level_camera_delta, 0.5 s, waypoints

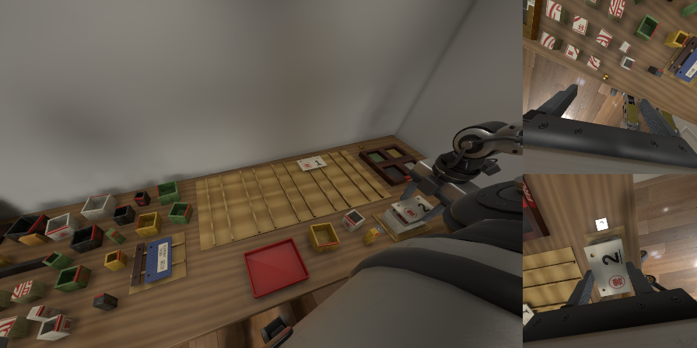R 407 407 286, 0 100 0, 32 0 -95, 57. L -401 333 -20, 0 100 0, 86 0 52, 110. Base. Head -31 45. Camera 487, 0 71 71, 100 0 0

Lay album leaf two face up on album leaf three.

R500506500500500500497 B500500500
